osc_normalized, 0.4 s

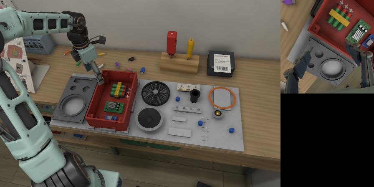R 506 111 153, 0 0 -100, -66 -75 0, 95. Base. Camera -47 -259 862, 55 17 -82, 17 -98 -9

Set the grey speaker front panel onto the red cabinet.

[-0.039, 0.393, -0.159, -0.006, 0.003, -0.791, -0.38, 0.000, 0.000, 0.000]
